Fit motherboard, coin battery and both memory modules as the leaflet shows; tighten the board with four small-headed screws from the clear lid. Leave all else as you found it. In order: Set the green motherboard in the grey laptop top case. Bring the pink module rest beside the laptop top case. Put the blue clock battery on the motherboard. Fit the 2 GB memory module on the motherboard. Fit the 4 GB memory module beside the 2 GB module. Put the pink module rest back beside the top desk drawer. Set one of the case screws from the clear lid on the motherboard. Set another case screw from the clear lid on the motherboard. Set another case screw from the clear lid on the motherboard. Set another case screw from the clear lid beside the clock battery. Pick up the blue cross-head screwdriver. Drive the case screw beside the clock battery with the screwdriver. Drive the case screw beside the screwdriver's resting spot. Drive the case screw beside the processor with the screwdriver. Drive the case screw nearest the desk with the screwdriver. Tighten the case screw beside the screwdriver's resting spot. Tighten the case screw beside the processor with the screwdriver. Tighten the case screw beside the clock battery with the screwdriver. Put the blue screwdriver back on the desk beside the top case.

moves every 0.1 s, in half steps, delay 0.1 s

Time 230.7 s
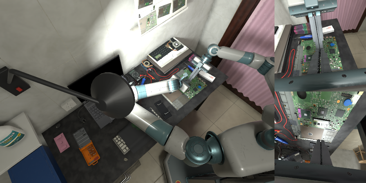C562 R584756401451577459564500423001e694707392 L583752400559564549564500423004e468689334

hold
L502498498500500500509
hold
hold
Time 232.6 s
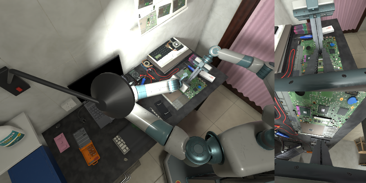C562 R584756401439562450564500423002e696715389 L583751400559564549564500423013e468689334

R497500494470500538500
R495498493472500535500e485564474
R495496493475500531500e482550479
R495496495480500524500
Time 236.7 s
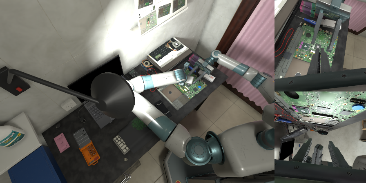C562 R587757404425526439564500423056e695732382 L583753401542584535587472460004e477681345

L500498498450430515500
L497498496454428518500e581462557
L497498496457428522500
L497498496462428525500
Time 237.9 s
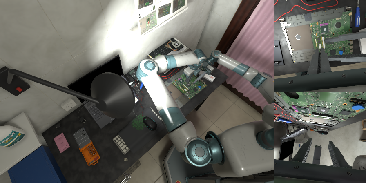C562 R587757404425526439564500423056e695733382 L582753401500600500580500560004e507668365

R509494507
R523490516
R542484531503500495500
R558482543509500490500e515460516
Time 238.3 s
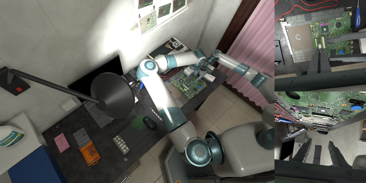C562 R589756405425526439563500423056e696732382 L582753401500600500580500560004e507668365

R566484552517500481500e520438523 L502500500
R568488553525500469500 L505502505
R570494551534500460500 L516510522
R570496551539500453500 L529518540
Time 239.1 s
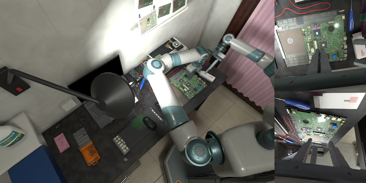C562 R613754424444570455563500422056e705708389 L589758411500600499580501560004e517672370

R572490555542500450500 L557538584
R572490555540500449500e496428511 L554538580
R572488555540500449500e493430509 L546542569
R570486555538500451500 L536544555
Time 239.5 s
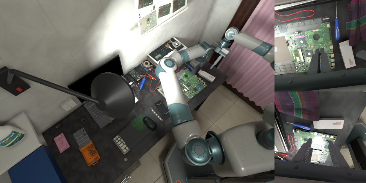C562 R626753434470592476563501422056e708695391 L600765426500600499580501560004e535679375

R561486546533498458500 L520542533
R547486537527498467500 L509532515
R528490520517500479500 L501520504
R512494508509500490500
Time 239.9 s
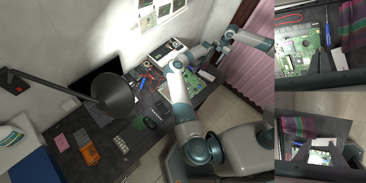C562 R637751443496600497564500423056e707685392 L605772434499600499580501560004e545686376

hold
L499498496
hold
hold
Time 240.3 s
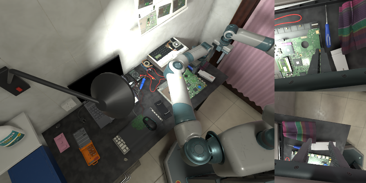C562 R639750445500600500564500423056e706684392 L605774434500600500580500560004e545687376

hold
R497498494
R495498495 L495496497
hold
hold
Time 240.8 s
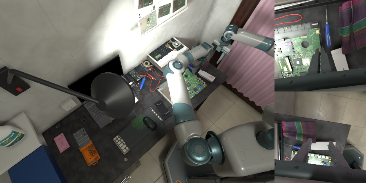C562 R639750444500600500564500423056e707684392 L605773434500600500580500560004e545686376

hold
hold
L500506498
L499512496
L499522494
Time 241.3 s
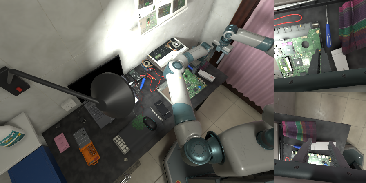C562 R639750444500600500564500423056e706684392 L605774434500600500580500560004e544687376

L499528494
L499528496500500498500
L500520498
L500512498
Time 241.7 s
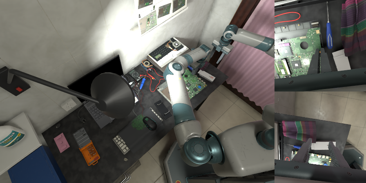C562 R639750444500600500564500423056e706684392 L605779433500600500580500560004e545690376

L499506496
L497504496
L497502496
hold
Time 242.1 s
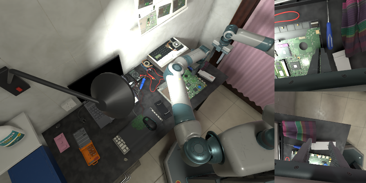C562 R639750444500600500564500423056e706684392 L605780433500600500580500560004e545691376

hold
L497498496
L498494498
hold
L496494501
hold
L498500498
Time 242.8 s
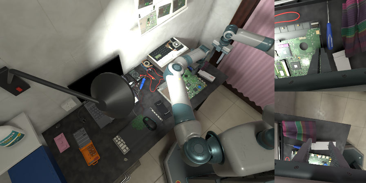C562 R639750444500600500564500423056e706684392 L604780434500600500580500560004e545691376

L498502498
L500504498
Le510500500
hold
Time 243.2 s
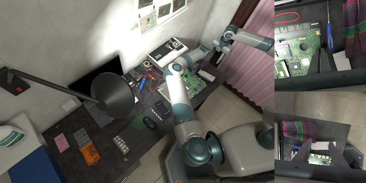C562 R639750444500600500564500423056e706684392 L604780434500600500580500560004e545691376

hold
hold
hold
L497498496
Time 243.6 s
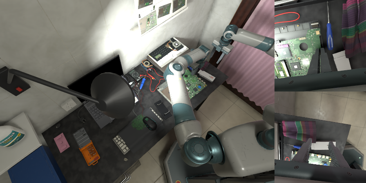C562 R639750444500600500564500423056e706684392 L604781434500600500580500560004e545691376

L497494496
hold
L500494498
hold
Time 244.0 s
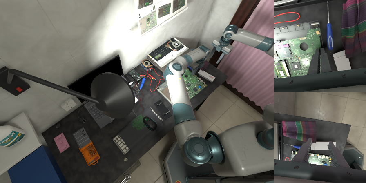C562 R639750444500600500564500423056e706684392 L604780434500600500580500560004e545690376

L499500496
L499502496
L497504496
hold
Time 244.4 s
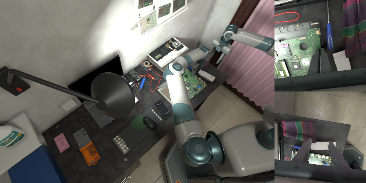C562 R639750444500600500564500423056e706684392 L604780433500600500580500560004e545690376

hold
L498498498
L498494498
hold
L500494498
L500498498
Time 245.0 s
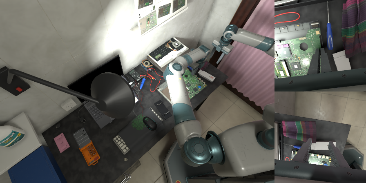C562 R639750444500600500564500423056e706684392 L604780434500600500580500560004e545690376

hold
L500502498
L500502498
hold
hold
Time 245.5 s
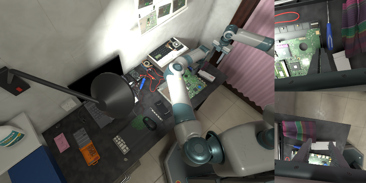C562 R639750444500600500564500423056e706684392 L605781434500600500580500560004e545691376

hold
L498498498
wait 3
L498500498
L498502498
hold
hold
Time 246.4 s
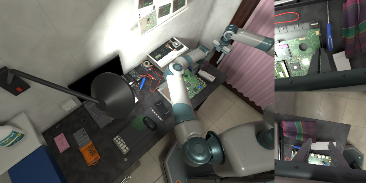C562 R639750444500600500564500423056e706684392 L604781434500600500580500560004e545691376

L497498496
L497496496
hold
hold
hold
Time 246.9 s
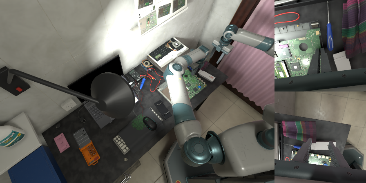C562 R639750444500600500564500423056e706684392 L604781434500600500580500560004e545691376

L499498496
L500500498
L500502498
hold
L499500496500500500504
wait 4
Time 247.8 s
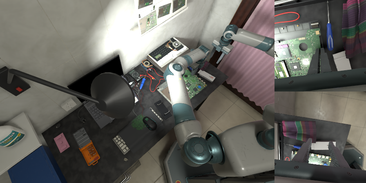C562 R639750444500600500564500423056e706684392 L604781434500600500580500560004e545691376

L500498498
L500496498
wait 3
L497498496
L497500496
L497502496
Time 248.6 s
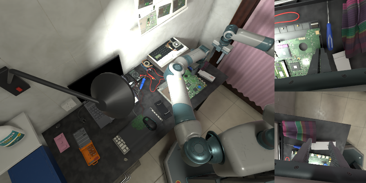C562 R639750444500600500564500423056e706684392 L604781434500600500580500560004e545691376

hold
hold
L500498498
L500496498
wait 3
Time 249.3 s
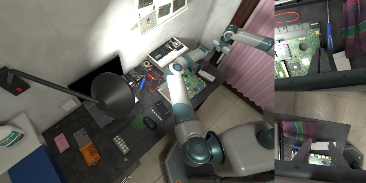C562 R639750444500600500564500423056e706684392 L604781434500600499580500560004e545691376

L498498498
L498500498
L498502498
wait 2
L499498496
L499496496
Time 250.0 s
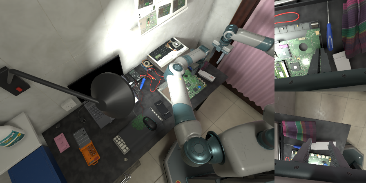C562 R639750444500600500564500423056e706684392 L604781434500600499580500560004e545691376

hold
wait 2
L498498498
L498500498
L500502498
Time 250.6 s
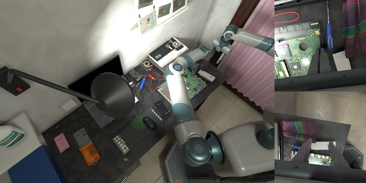C562 R639750444500600500564500423056e706684392 L604781434500600500580500560004e545691376

hold
hold
L499498496
L499496496
hold
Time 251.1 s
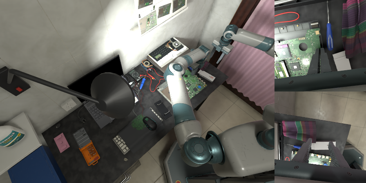C562 R639750444500600500564500423056e706684392 L604781434500600500580500560004e545691376

hold
hold
L498498498
L498500498
L500502498
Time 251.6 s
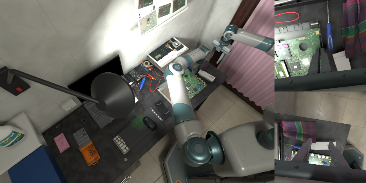C562 R639750444500600500564500423056e706684392 L604781434500600500580500560004e545691376

hold
hold
L500498498
L498496498
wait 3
L498498498
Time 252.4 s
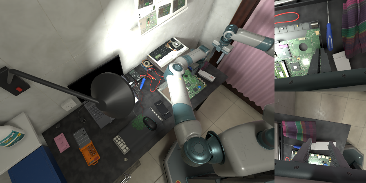C562 R639750444500600500564500423056e706684392 L604781434500600499580500560004e545691376

L498500498
L498502498
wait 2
L499498496
L499496496
hold
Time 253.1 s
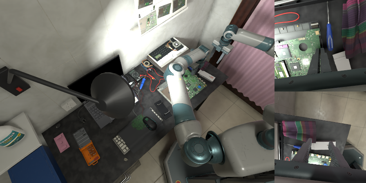C562 R639750444500600500564500423056e706684392 L604781434500600499580500560004e545692376

hold
hold
L500500498
hold
L499502496
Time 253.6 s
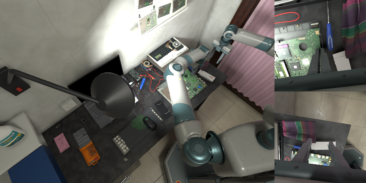C562 R639750444500600500564500423056e706684392 L604781434500600500580500560004e545691376

hold
hold
hold
hold
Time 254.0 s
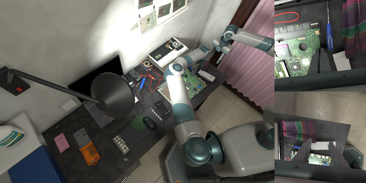C562 R639750444500600500564500423056e706684392 L604781434500600500580500560004e545692376

L500498498
L500496498
L498496498
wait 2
L497498496
L497500496
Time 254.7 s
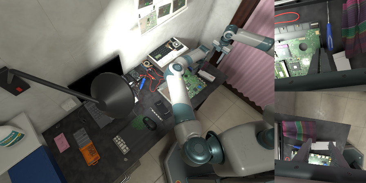C562 R639750444500600500564500423056e706684392 L604781434500600500580500560004e545691376

L497502496
hold
hold
L498498498
L498496498
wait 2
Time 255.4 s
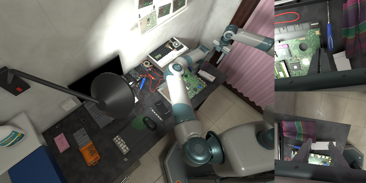C562 R639750444500600500564500423056e706684392 L604781434500600499580500560004e545692376

hold
L499498496
L499500496
L497502496
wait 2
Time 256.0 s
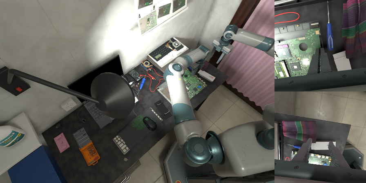C562 R639750444500600500564500423056e706684392 L604781434500600500580500560004e545692376

L498498498
L498496498
L500496498
hold
hold
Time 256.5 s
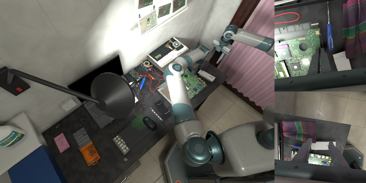C562 R639750444500600500564500423056e706684392 L604781434500600499580500560004e545692376

L500498498
L500500498
L500502498
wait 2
L500498498
L500496498
L498496498
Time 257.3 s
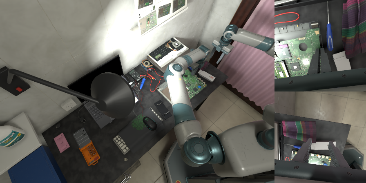C562 R639750444500600500564500423056e706684392 L604781434500600499580500560004e545692376

L497496496
hold
L497498496
L498500498
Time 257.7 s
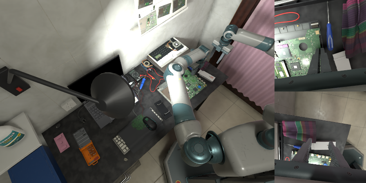C562 R639750444500600500564500423056e706684392 L604781434500600500580500560004e545692376

L498502498
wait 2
L499498496
L499496496
hold
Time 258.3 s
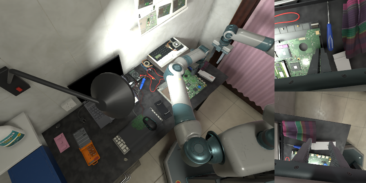C562 R639750444500600500564500423056e706684392 L604781434500600500580500560004e545692376

L500496498
hold
L500498498
L500500498
L500502498
Le508502501
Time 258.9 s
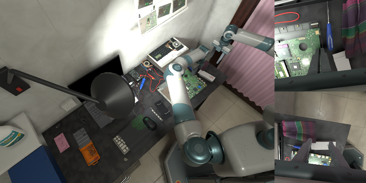C562 R639750444500600500564500423056e706684392 L604781434500600499580500560004e545692376

hold
hold
hold
hold
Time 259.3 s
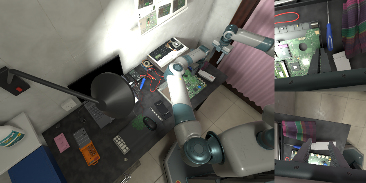C562 R639750444500600500564500423056e706684392 L604781434500600499580500560004e545691376

L500498498
L499496496
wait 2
L497498496
hold
L497500496
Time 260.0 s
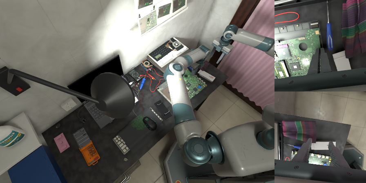C562 R639750444500600500564500423056e706684392 L604781434500600500580500560004e545691376

hold
L500500498
L500500498
hold
hold
L500498498
L500496498
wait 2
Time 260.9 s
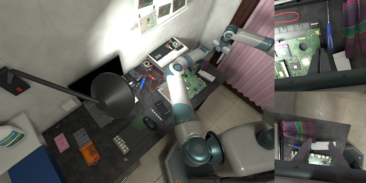C562 R639750444500600500564500423056e706684392 L605781434500600499580500560004e545691376

hold
L498498498
L498500498
L498502498
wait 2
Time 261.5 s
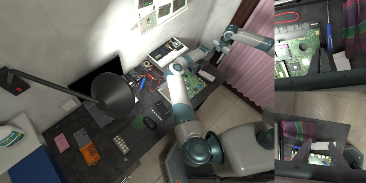C562 R639750444500600500564500423056e706684392 L604781434500600499580500560004e545691376

L499498496
L499496496
L497496496
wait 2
L497498496
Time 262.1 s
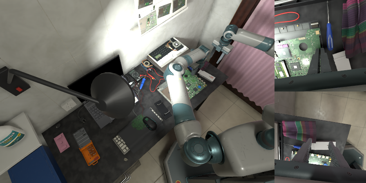C562 R639750444500600500564500423056e706684392 L604781434500600500580500560004e545691376

L497500496
L497502496
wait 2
L497498496
L498496498
hold
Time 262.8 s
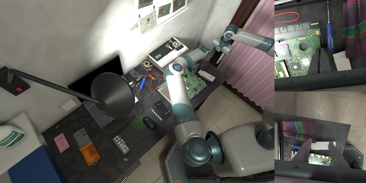C562 R639750444500600500564500423056e706684392 L604781434500600500580500560004e545691376

hold
hold
hold
L500500498
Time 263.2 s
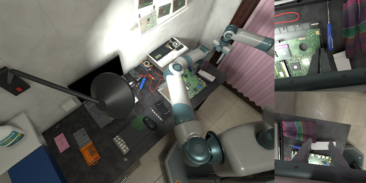C562 R639750444500600500564500423056e706684392 L604781434500600499580500560004e545691376

L498502498
hold
hold
L497498496
L497496496
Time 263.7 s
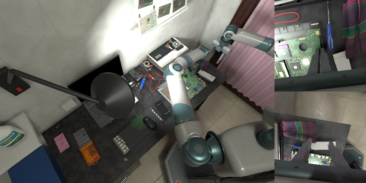C562 R639750444500600500564500423056e706684392 L604781434500600499580500560004e545692376

L500496498
L502496498
hold
L501500496
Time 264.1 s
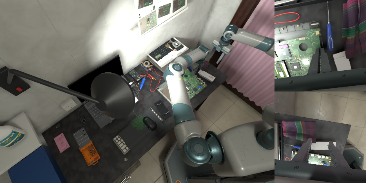C562 R639750444500600500564500423056e706684392 L604781434500600499580500560004e545691376

hold
L500502498
hold
hold
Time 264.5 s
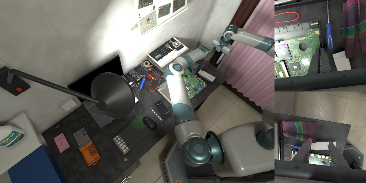C562 R639750444500600500564500423056e706684392 L605781434500600500580500560004e545692376

L498498498
L498496498
hold
hold
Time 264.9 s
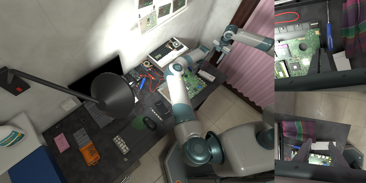C562 R639750444500600500564500423056e706684392 L604781434500600499580500560004e545692376

hold
L500498498
L500500498
L499502496
hold
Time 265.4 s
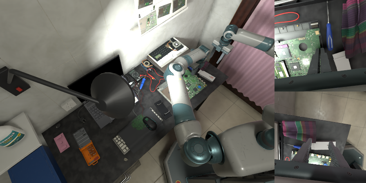C562 R639750444500600500564500423056e706684392 L604781434500600499580500560004e545692376

hold
L498498498
L498496498
L500494498
